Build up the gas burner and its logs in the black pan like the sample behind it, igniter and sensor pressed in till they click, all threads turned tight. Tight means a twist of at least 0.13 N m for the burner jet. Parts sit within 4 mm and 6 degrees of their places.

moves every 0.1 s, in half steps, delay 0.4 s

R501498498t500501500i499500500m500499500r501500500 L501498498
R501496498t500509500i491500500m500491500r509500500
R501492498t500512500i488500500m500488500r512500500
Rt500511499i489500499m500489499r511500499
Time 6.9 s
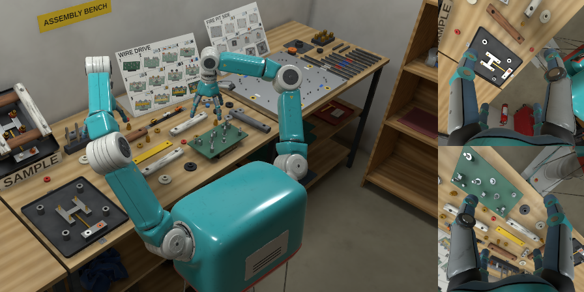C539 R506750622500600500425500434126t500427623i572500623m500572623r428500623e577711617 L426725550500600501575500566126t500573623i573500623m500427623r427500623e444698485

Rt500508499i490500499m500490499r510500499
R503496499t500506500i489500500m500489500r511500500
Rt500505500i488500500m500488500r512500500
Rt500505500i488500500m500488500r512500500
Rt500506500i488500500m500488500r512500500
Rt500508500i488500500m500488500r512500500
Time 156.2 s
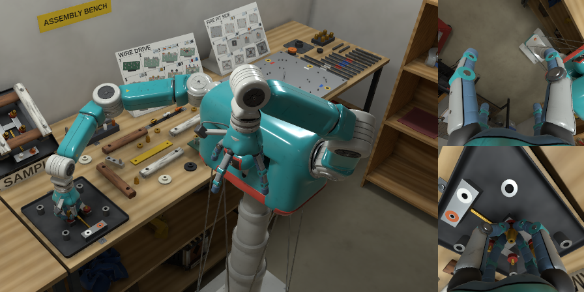C539 R394799522500600499437501578014t500487622i514500623m500514622r486500622e422724586 L524668438499600500427499569126t500573623i573500623m500427623r427500623e586650455

R503496503500606500500
R503496503501606498500
R503496503501608498500
R504496502500606500500e500492500
R505496502500604500500
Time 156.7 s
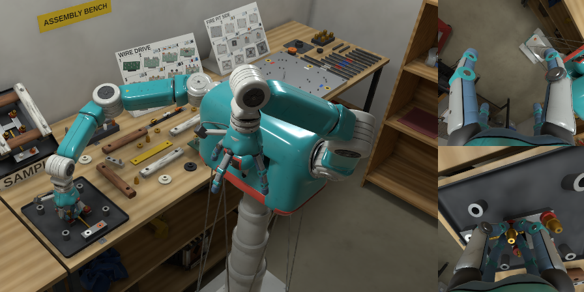C539 R394799522500600499532501595014t500487623i514500623m500514622r486500622e422724586 L524668438499600500427499569126t500573623i573500623m500427623r427500623e586650455

R504496502500604500500
R504496502500606500500
R504496502500606500500t500518489i474500482m501474483r524500484
R504496502500606500500t500516491i477500486m501478487r521500487
R504496500500606500500t500518489i474500483m501475484r524500484
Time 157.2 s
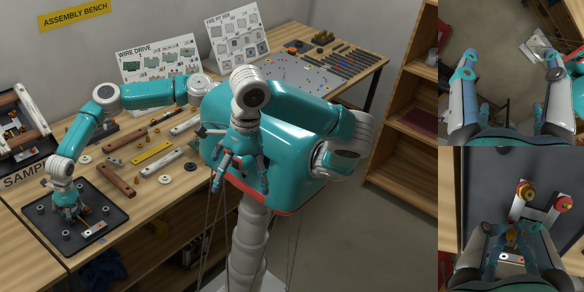C539 R394799522500600499597500523014t500487623i513500623m500514622r486500622e421723586 L524668438499600500427500569126t500573623i573500623m500427623r427500623e586650455

R504496500500606500500t500515492i478500487m501479488r520500488
R504496500500606500500t500516491i477500486m501477487r521500487
R503496499500606500500t500518489i474500483m501475484r524500484
R502496501500582500500t500520487i472500480m501472481r527500481
R502496501499538502500t500521486i471500479m501471480r528500480
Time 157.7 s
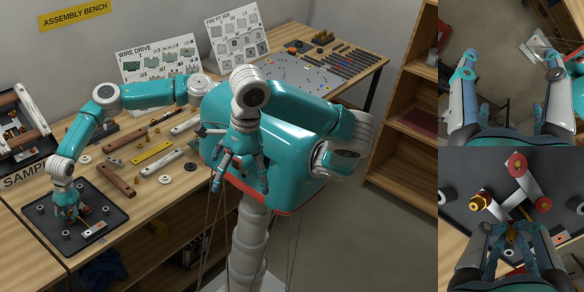C539 R394799522500600500572500430014t500487623i514500623m500514622r486500622e421723586 L524668438499600500427500569126t500573623i573500623m500427623r427500623e586650455

Rt500518488i474500482m501474483r525500483
Rt500515492i479500487m501479488r520500488
Rm501479488
Rt500508496i488500494m501489494r511500494
Rt500500499i499500500m500499500r501500500
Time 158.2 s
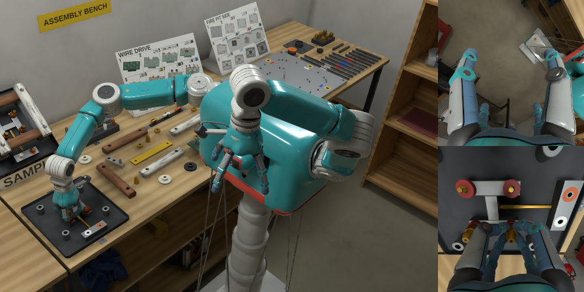C539 R394799522500600500503500400014t500487623i513500623m500514623r486500622e421723586 L524668438499600500427500569126t500573623i573500623m500427623r427500623e586650455

Rt500499500i501500500m500501500r499500500
Rt500498500i502500500m500502500r498500500
Rt500497499i503500499m500503499r497500499
Rt500495500i505500500m500505500r495500500
Rt500495500i505500500r495500500
Rr497500500
Rr499500500
hold
R502498501500476500500
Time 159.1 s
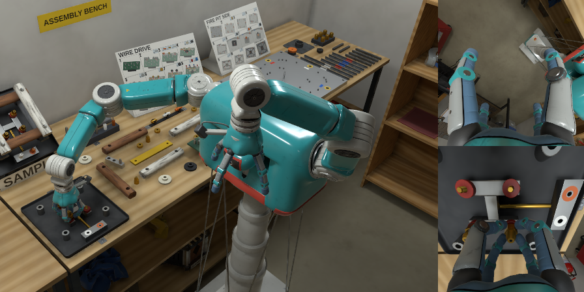C539 R394799522500600500503500400025t500481623i519500623m500519623r481500623e421723586 L524668438499600500427499569126t500573623i573500623m500427623r427500623e586650455

R502498501500434500500
R502496501500406500500
R501496503500396500500
R501498503501394498500
R501498503501394498500
R500496500500394500500
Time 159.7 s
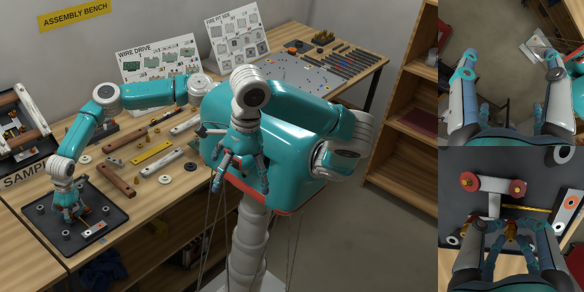C539 R394799522500600500526500403029t500479623i521500623m500521623r479500623e421723586 L524668438499600500427499569126t500573623i573500623m500427623r427500623e586650455

R500496500500394500500
R502496501500394500500
R502498501500394500500
R502498501498394499500e500494500
R502496501498394499500
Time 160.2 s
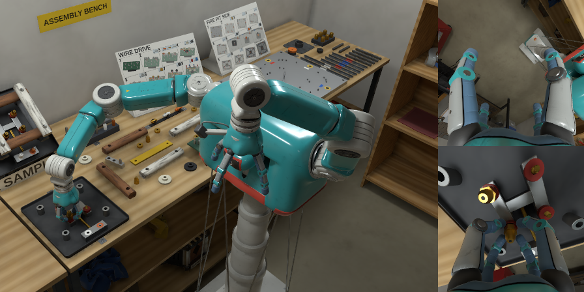C539 R394799522500600500595500469029t500479623i521500623m500521623r479500623e421723586 L524668438499600500427499569126t500573623i573500623m500427623r427500623e586650455

R502496501500394500500
R501498503500394500500
R499496502500396500500
R502496501500396500500
R502498501500396500500
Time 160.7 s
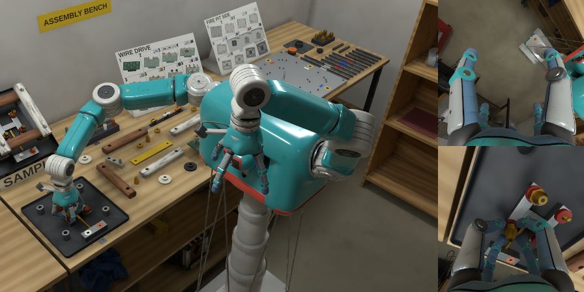C539 R394799522500600499577500564029t500479623i521500623m500521623r479500623e422723586 L524668438499600500427499569126t500573623i573500623m500427623r427500623e586650455

R502498501500394500500
R502496501500394500500
R502496501500394500500
R501498503500394500500
R501498503500394500500
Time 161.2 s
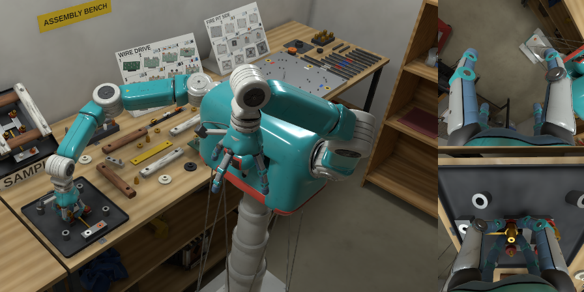C539 R394799522500600500487500599029t500479623i521500623m500521623r479500623e422723586 L524668438499600500427499569126t500573623i573500623m500427623r427500623e586650455

R500496500500394500500
R500496500500394500500
R502498501501394498500
R501498503501394498500
R501498503500418500500
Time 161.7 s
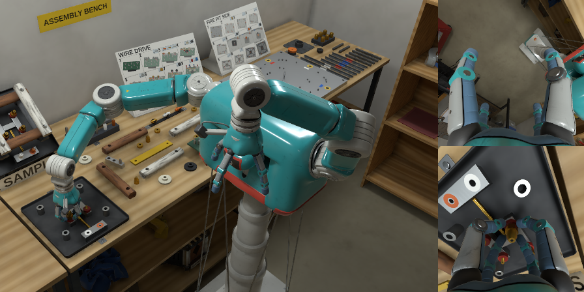C539 R394799522500600500409500542029t500479623i521500623m500521623r479500623e422724586 L524668438499600500427499569126t500573623i573500623m500427623r427500623e586650455

R501496503500462500500
R502496501500490500500
hold
hold
Rt500504500i495500500m500495500r504500500
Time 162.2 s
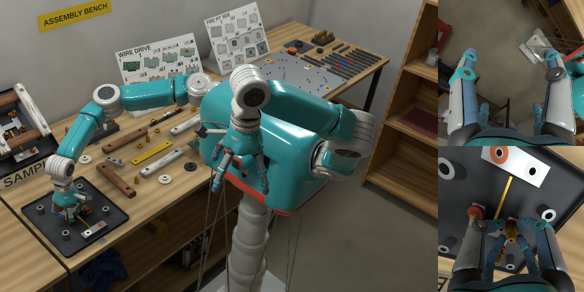C539 R394799522500600500413500451029t500479623i521500623m500521623r479500623e422724586 L524668438499600500427499569126t500573623i573500623m500427623r427500623e586650455

hold
Rt500505500i495500500m500495500
Rt500505500i495500500m500495500r504500500
Rt500504500i495500500m500495500r504500500
Rt500505500i497500500m500499500r504500501
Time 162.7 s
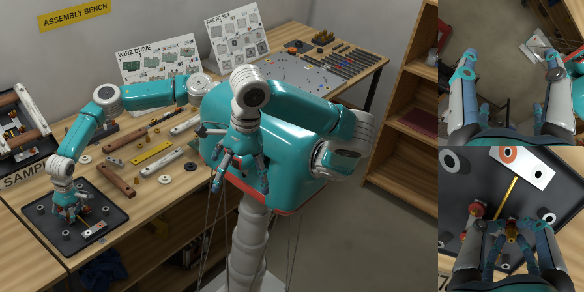C539 R394799522500600500415500448025t500481623i519500623m500520623r480500623e422724586 L524668438499600500427499569126t500573623i573500623m500427623r427500623e586650455

Rt500501500i498500499m500497499r501500500
Rt500509495i486500492m500485492r512500493
Rt500516490i475500484m500473484r523500485
Rt500521485i469500477m500468476r529500478
R502496501500524500500i470500478m500469477r528500480
R501496503500568500500t500520487m500469478
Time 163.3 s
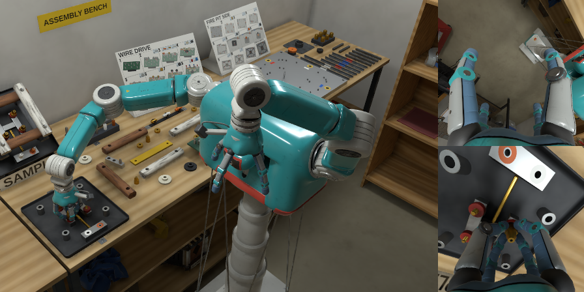C539 R394799522500600500415500448017t500486624i516500624m500516624r484500624e422724586 L524668438499600500427499569126t500573623i573500623m500427623r427500623e586650455

R501496503500598500500t500515492i478500487m500476486r520500488
R501496503499606502500t500514492m500477486r519500488
R501496503499606502500t500516490i476500484m500474483r522500486
R501496503500604500500t500515491i477500486m500476485r520500488e499494497
R501496503500606500500t500517490i475500484m500474483r522500486
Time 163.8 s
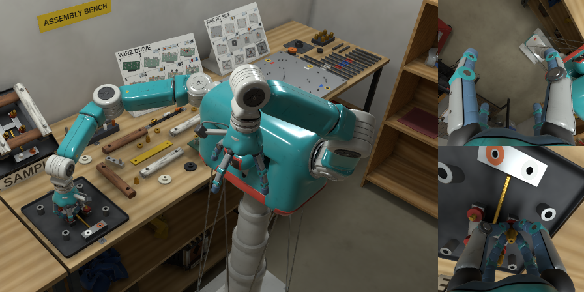C539 R394799522500600500405500469014t500487622i514500622m500514623r486500622e422724586 L524668438499600500427499569126t500573623i573500623m500427623r427500623e586650455

R501496503500606500500t500518489i473500482m500472481r525500484
R501496503500606500500t500520487i470500479m500469478r527500481
R503496503500606500500
R503496503500606500500m500470478
R503496503500604500500i471500479
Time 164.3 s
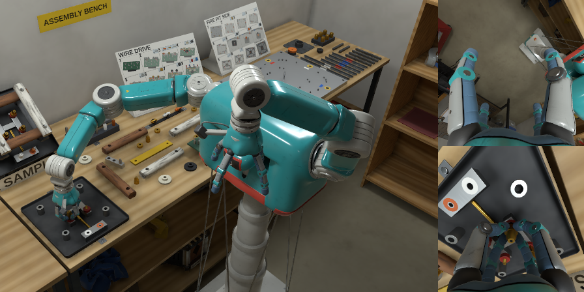C539 R394799522500600500423500564014t500487622i514500623m500514623r486500622e422724586 L524668438499600500427499569126t500573623i573500623m500427623r427500623e585651455

R503496503500604500500
R503496503500606500500
R503496503500606500500
R504496502500606500500
R504496502500606500500
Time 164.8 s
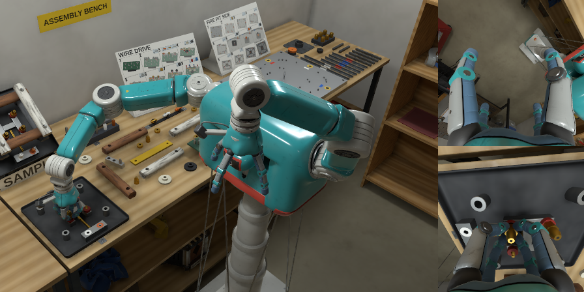C539 R394799522500600499513501599014t500487622i514500623m500514623r486500622e422724586 L524668438499600500427500569126t500573623i573500623m500427623r427500623e585650455

R504496502500608500500e500492496
R504496502500604500500
R504496502500604500500
R504496502500608500500t500518489i474500483m500473482r524500485
R504496502500608500500t500520487i472500481m500471480r526500482
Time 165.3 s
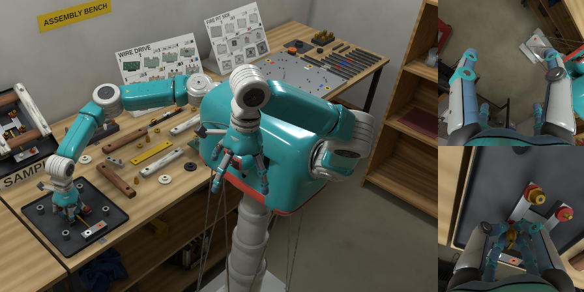C539 R394799522500600499591500542014t500487622i513500623m500514623r486500622e422724586 L524668438499600500427500569126t500573623i573500623m500427623r427500623e586650455

R504496502500604500500i471500479m500470478r527500481
R504496502500604500500
R502496501500606500500
R502496501500606500500
R502496501499582502500t500518489i474500483m500473482r524500484
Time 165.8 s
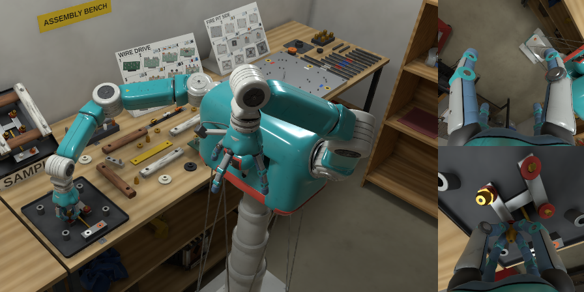C539 R394799522500600500584500445014t500487622i513500623m500514623r486500622e422723586 L524668438499600500427499569126t500573623i573500623m500427623r427500623e586650455

R502496501499540502500t500515491i479500487m501478486r519500488
hold
hold
Rt500511494i484500491m500482490r515500492
Rt500504498i494500497m500494497r505500497
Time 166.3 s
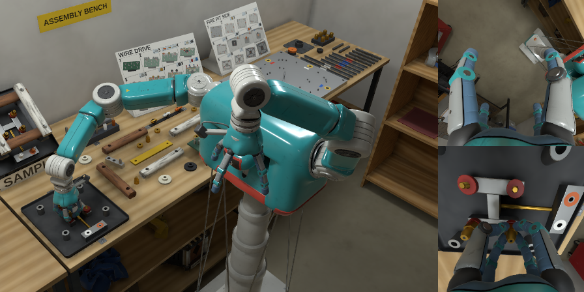C539 R394800522500600500506500400014t500487622i513500623m500514623r486500622e422723586 L524668438499600500427499569126t500573623i573500623m500427623r427500623e586650455

Rt500499500i501500500m500501500r499500500
Rt500498500i502500500m500502500r498500500
Rt500497500i503500500m500503500r497500500
R502498501t500496500i504500500m500504500r496500500
Rt500495500i505500500m500505500r495500500
Rr497500501
hold
Rt500499500r499500501
R502498501500492500500
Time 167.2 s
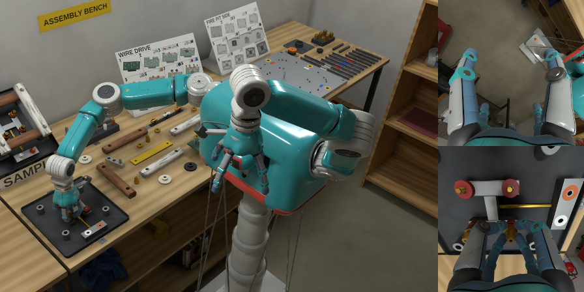C539 R394799522500600499501499400022t500483623i517500623m500518623r482500622e421723586 L524668438499600500427500569126t500573623i573500623m500427623r427500623e586650455

R502496501500456500500
R501496503500416500500
R501498503500398500500
R500498500500394500500
R500496500500394500500
